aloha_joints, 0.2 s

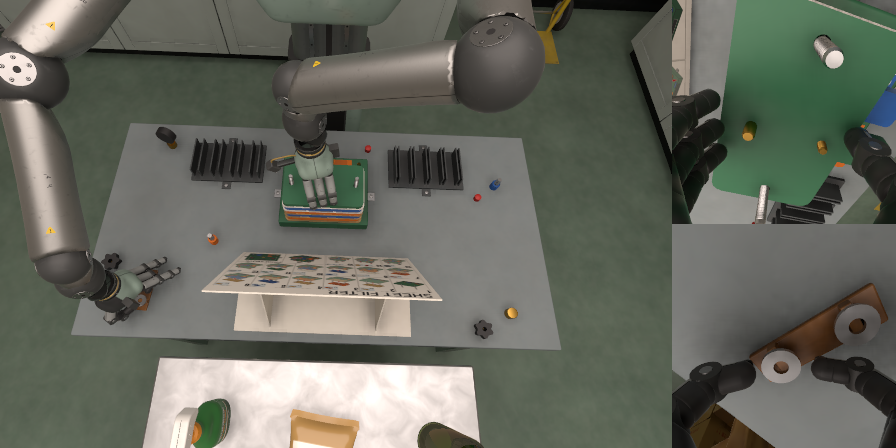R joints 79 37 -124 52 -51 16 -32, 600 -428 14, 0 0 -100, -83 56 0, 37, tips 0 -28 129, 23 101 131, 0 26 131, -23 101 130. L joints 98 -1 -116 115 -67 -1 -144, 340 -11 151, -1 9 -100, -98 -21 -1, 90, tips 0 55 145, 23 -54 147, 0 -53 147, -23 -52 147. Torso joints 864. Base. Camera 742 18 906, -37 1 -93, -2 100 3
[1.707, -0.023, -2.029, 2.002, -1.177, -0.023, -2.515, 0.72, 0.000, 0.055, 0.145, 0.023, -0.054, 0.147, 0.000, -0.053, 0.147, -0.023, -0.052, 0.147, 1.378, 0.644, -2.162, 0.910, -0.891, 0.275, -0.560, 0.29, 0.000, -0.028, 0.129, 0.023, 0.101, 0.131, 0.000, 0.026, 0.131, -0.023, 0.101, 0.130, 0.864, 0.000, 0.000, 0.000]

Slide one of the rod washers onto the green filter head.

[1.707, -0.024, -2.028, 2.003, -1.178, -0.023, -2.514, 0.72, 0.000, 0.055, 0.145, 0.023, -0.053, 0.147, 0.000, -0.053, 0.147, -0.023, -0.053, 0.147, 1.378, 0.645, -2.162, 0.912, -0.891, 0.274, -0.560, 0.24, 0.000, -0.023, 0.129, 0.023, 0.103, 0.129, 0.000, 0.022, 0.131, -0.023, 0.103, 0.129, 0.864, 0.000, 0.000, 0.000]
